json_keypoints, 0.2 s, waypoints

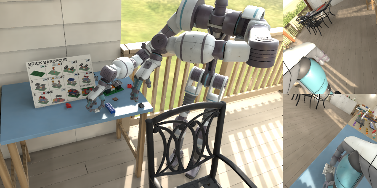R 644 -478 814, 8 11 -99, 93 -37 3, 13, tips 25 34 134, 26 79 136, 8 55 79. L 683 -127 1126, 0 0 -100, -100 0 0, 119, tips 21 13 152, 30 -130 154, 6 -130 154. Base. Camera 1585 393 1803, -72 -42 -56, -54 84 7
{"right": {"points": [634.0, -490.5, 933.2, 628.0, -471.5, 813.7, 659.0, -483.9, 814.8], "thumb": [24.9, 33.6, 133.8], "index": [25.9, 79.3, 135.9], "middle": [8.5, 55.4, 78.6]}, "left": {"points": [682.7, -127.1, 1246.0, 613.2, -127.0, 1126.0, 752.2, -127.0, 1126.0], "thumb": [21.4, 13.5, 151.9], "index": [29.9, -129.6, 153.6], "middle": [5.8, -130.1, 154.5]}, "base": [0.0, 0.0, 0.000]}

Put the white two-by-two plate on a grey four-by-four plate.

{"right": {"points": [504.1, -520.1, 967.4, 505.0, -504.6, 848.0, 523.5, -512.1, 848.9], "thumb": [24.7, 39.9, 130.7], "index": [27.2, 70.7, 132.3], "middle": [8.5, 55.4, 78.5]}, "left": {"points": [682.1, -126.7, 1246.6, 612.5, -126.7, 1126.7, 751.5, -126.7, 1126.6]}, "base": [-0.1, -0.1, -0.001]}
